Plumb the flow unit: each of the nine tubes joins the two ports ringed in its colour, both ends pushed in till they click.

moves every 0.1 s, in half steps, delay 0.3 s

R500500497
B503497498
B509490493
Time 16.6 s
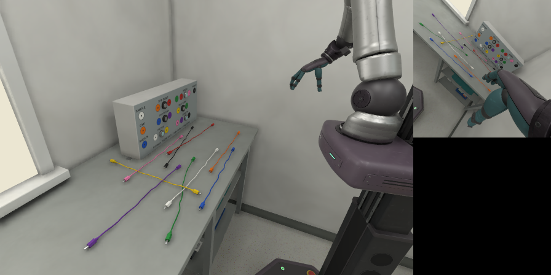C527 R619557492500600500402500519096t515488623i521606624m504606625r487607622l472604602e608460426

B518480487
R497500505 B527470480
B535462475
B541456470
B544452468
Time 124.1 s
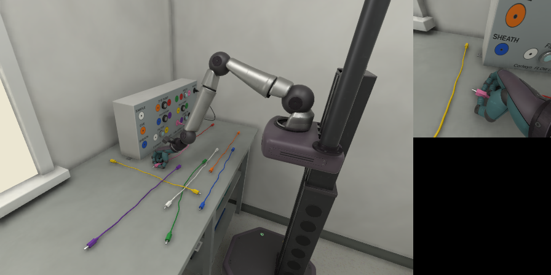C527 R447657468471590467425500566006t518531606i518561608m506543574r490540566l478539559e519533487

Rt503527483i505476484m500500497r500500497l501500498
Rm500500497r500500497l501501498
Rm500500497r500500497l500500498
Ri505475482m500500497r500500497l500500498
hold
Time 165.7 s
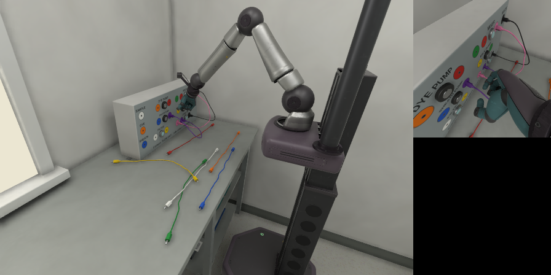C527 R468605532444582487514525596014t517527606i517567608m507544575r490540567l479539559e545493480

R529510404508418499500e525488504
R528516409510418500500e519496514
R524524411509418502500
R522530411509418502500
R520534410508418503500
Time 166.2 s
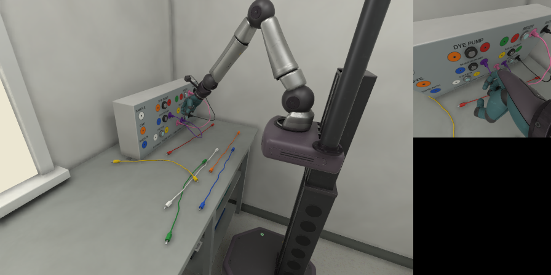C527 R475604511461584464458519589014t517527606i517567607m507544575r490540566l479539559e553486478

R520534410508418506500
R519534412507418508500
R519534412507420508500
R517534410507420508500
R517534408504420508500
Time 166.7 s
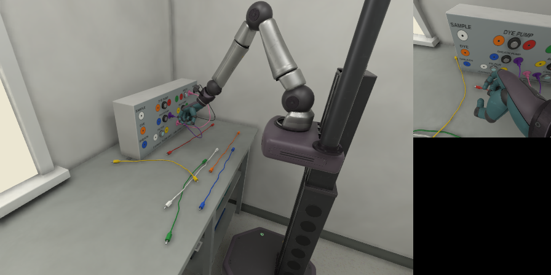C527 R480611492485587453414512550014t517527606i517567607m507544575r490540566l479539559e553488481

R516536409504418508500
R518540409503420510500
R523556402501420508500e444550505
R530576397501426508500e436564509
R534602401500440507500e429580514
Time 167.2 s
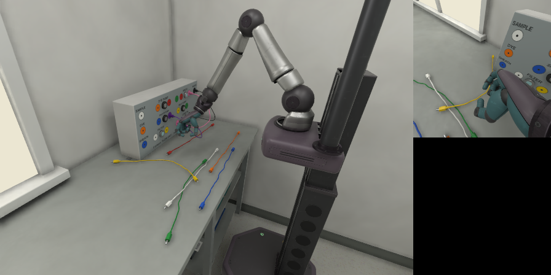C527 R484619473508589455400506494014t517527606i517567607m507544575r490540566l479539559e546494485

R534614411500456507500e435592526
R532606431499474504500
R525584454
R516550475
hold
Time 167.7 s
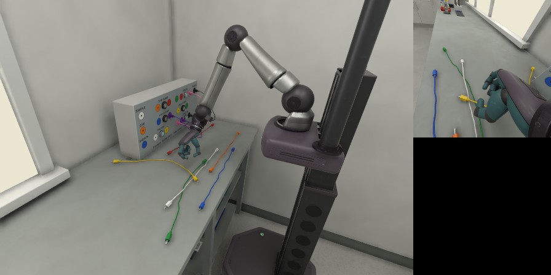C527 R491637453522590462413501450014t517527606i517567607m507544575r490540566l479539559e533508487

R504504498
hold
hold
hold
hold
R502498501
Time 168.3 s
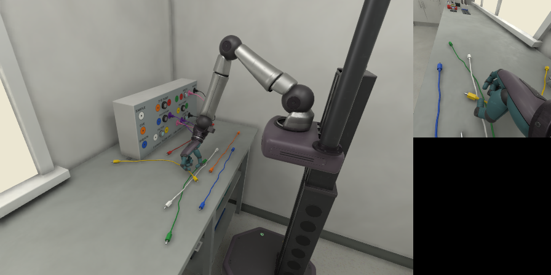C527 R493646448523590463415500448014t517527606i517567607m507544575r490540566l479539559e529517491

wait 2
R505512494500502500500
R509528484
R514542478500504500500
R514546478
R513542480
R512536484
R508524489
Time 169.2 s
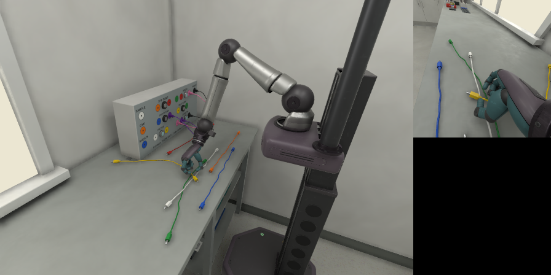C527 R494651446523590462414500449014t517527606i517567607m507544575r490540566l479539559e529521493

hold
hold
Ri500500501
hold
hold
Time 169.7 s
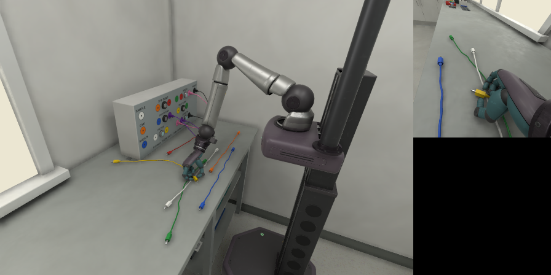C527 R495657444522590462414500449013t517527606i517566607m507544575r490540566l479539559e528528497

Rt500505500i500496501
hold
Ri500496501
Ri500496500
Rt500502500i500496500
Rt500497500i500496500
Ri500496501
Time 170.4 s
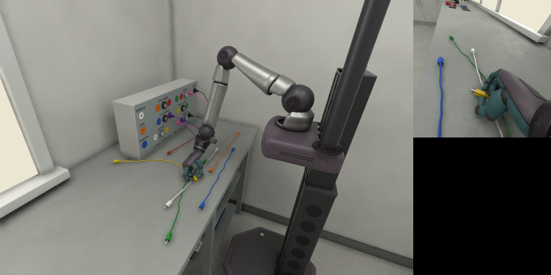C527 R495656443522590462414500449007t517531606i518563607m507544575r490540566l479539559e528528497

Rt501505498i501495498m500500499
Rt502518492i503486492m500500497r500501498l500500498
Rt503525487i504481487r500500497
Rt503521489i504482489m500500497r500500497l500500497
Rt502521488m500500497r500500497
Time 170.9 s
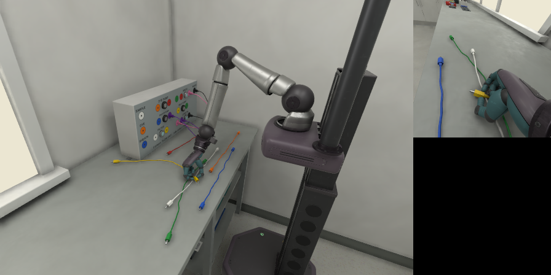C527 R495657443522590462414500449005t518531606i518559607m507544574r490540566l479539559e528528497

Rt503522487i504481488m500500497r500500497l501501498
Ri505480487m500500497r500500497l501501498
Rt503523486i505479486m500500497r500500497l500501498
hold
Rt503524485i505478485m500500497r500501498l500501498
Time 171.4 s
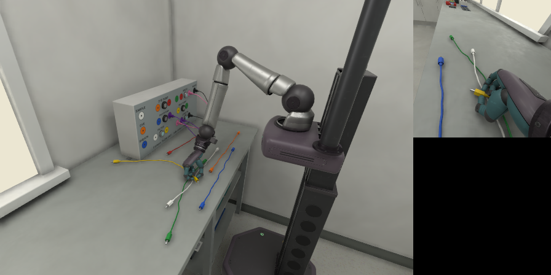C527 R496656443522590462414500449003t518534606i518559607m507544569r490540561l479540555e528528497

hold
Rt503525484i505477484m500501498
Rt503525483i505476483r500501499l500500499
hold
Rt503526482i505475482r500501499
R499488492497500498500t504527481i506475481m500500499r500501499
R494466478492500494500
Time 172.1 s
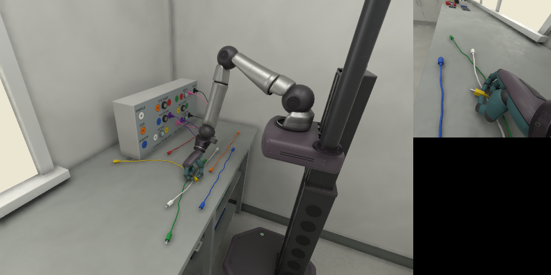C527 R496656443522590462414500449003t518534606i518559608m507545564r490541558l478541552e528528497

R483430460486502489500t504528480i506474480e491446448
R473396442481504486500t503524484i506476483m500500499r499501499l500501499e494422431
R460368433480512480500t502519488i505479486m500501498r499501498l500501498e505402416
R452356431482522477500t502515491i504483489e519392412
R444350435488536473500t501513493i503485491r500501499e534388405
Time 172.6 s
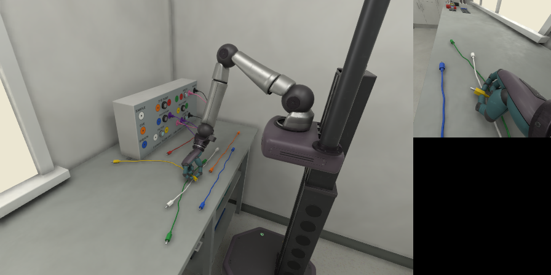C527 R494652441524588459414500450002t518536606i518560608m507545563r490542557l478541552e527524494

R438350443493546470500t501515492i503484490
R434348448494552471500t501513493i503485491m500500501
R433350450494554471500t502517490i502482488l500500501
R431348448490556473500t502520487i502480486
R431348448488558476500t503522485i505478484
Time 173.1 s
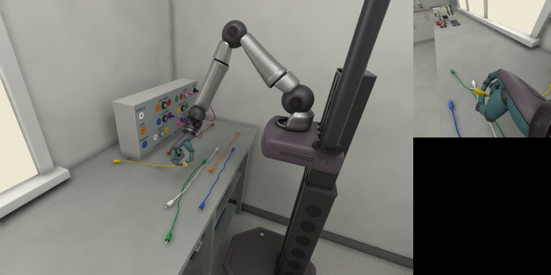C527 R484623427529578445407511465003t518535606i520560609m507546561r490543555l478542550e531502475

R431348448486558479500t504525482i506476481
R431348448486558482500t504527480i506474478
R431348448485558486500t504528479i507473477
R431348448484558488500
R431348448483560492500
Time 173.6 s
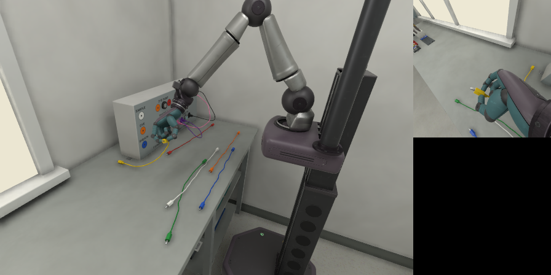C527 R469591415519570431404528503002t518535606i518560609m507546562r490544555l477542551e546484456

R431348448484560495500
R431348448484562498500
R433348450484562501500
R437370468486568502500t503524483i506475481l501500500e530502417
R447402498489574502500t502520487i505478485m500500499e524510411
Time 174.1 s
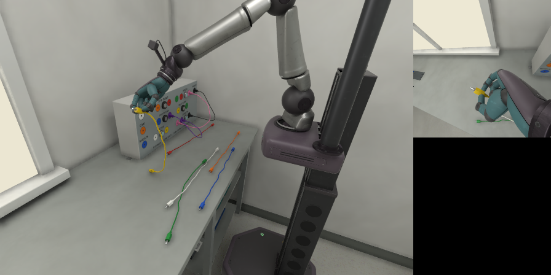C527 R452559404493561421415538537002t518536606i518560609m507546562r490544555l477542551e559477442

R468462539493574500500t501516490i504482488r500500499l500500499
R494526578497566498500t501518489i504481487
R517580608499554494500t502520486i505479485r499500500
R529610622500544493500t502518488i504481487l501500500
R535618624500538493500t501513492i503485490
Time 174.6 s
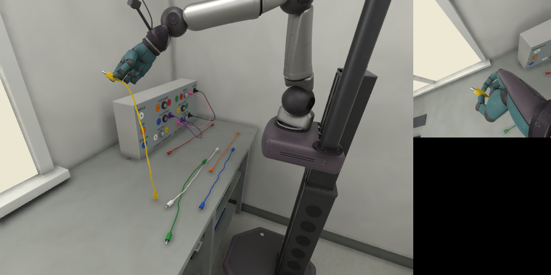C527 R438535400455555430442542570002t518536606i518560609m507546562r490544555l478542550e566477425

R536620622502536491500i503485491m500500501l501500501
R538614626503534492500r501500500
R537608630503532492500
R541602636503530492500
R541598638503528492500
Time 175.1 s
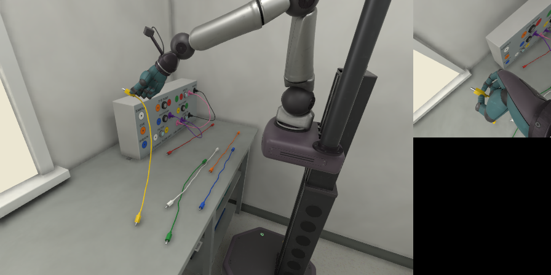C527 R442556424437558448470544585003t518535606i518560609m507546562r489544555l478542550e565479420

R542596641505528494500
R542592641505528494500
R542592641505528494500
R542590644505528494500
R542590644505528494500
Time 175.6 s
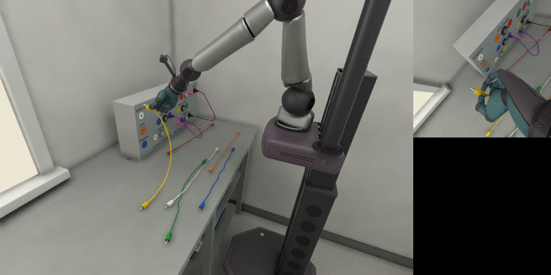C527 R449578453430562464491543590003t518535606i519560609m507546562r490544555l478542551e556482421

R542590644506528492500
R542592641506528492500
R542592641506528492500
R542592641507528490500
R540590643507528490500t502517490i503482488
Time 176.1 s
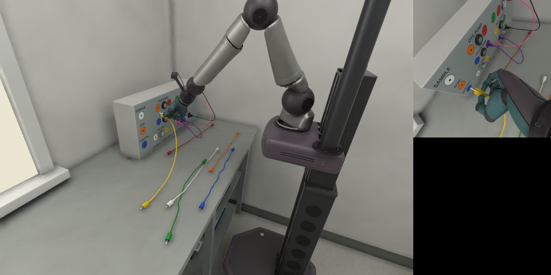C527 R457598483428566480512540591003t518535606i519560609m507546562r490544555l478542551e541489431

R534592638507526490500t502519488i503480486
R522598631509526492500t503522486i505478484
R497604608508520493500t503524483i506476481
R470608580505516494500t504527480i507474478
R450596550t503528479i507472477
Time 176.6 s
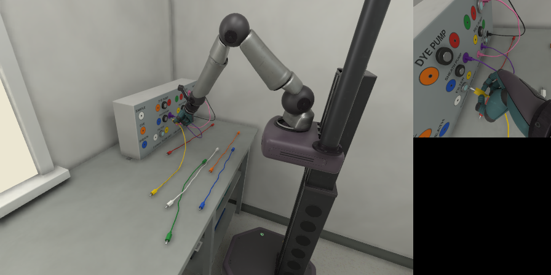C527 R465617514430572498532534588003t518535606i518560609m507546562r490544555l478542551e524503444

R445580526
R460552510
R479526502
R493508500t503524482i506474480
Rt502521486i505477484m500500498r499501498l500500499
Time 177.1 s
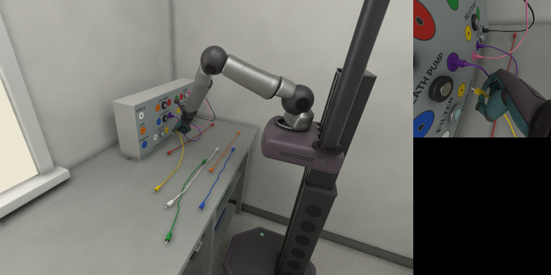C527 R459639531434575507543530585002t518536606i518560609m507546562r490544555l478542551e510528449

Rt502517490i504481488
Rt501514492i503484490r500500499
Rm500500501
hold
Rr500500501l501500501
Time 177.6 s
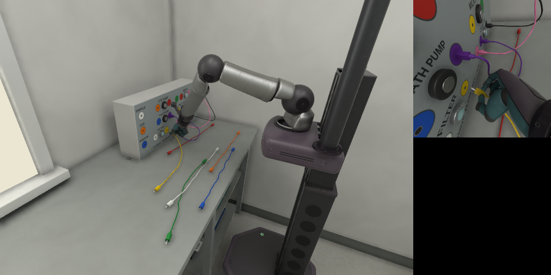C527 R456642531434575508543529585002t518536606i518560609m507546561r490544554l478542550e509533448

R507494500
R521478498
R540458493500496500500
R561440478502488497500
R572436457505478494500
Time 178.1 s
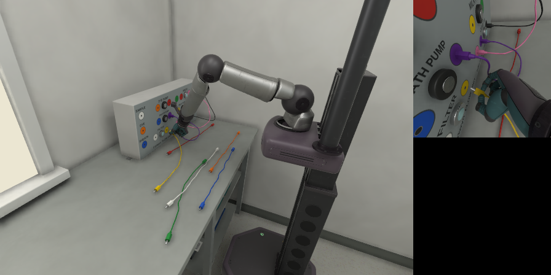C527 R456642531434575508543529585003t518536606i519560609m507546562r490544555l478542550e509532448

R570454427511460486500e545410496
R559478402514442481500e536432485
R548500383518430479500t501516491i502482489m500499501e524458471
R538512376521426478500i502483489e514476458
R535518374524426481500t501515492i502484490e505494444
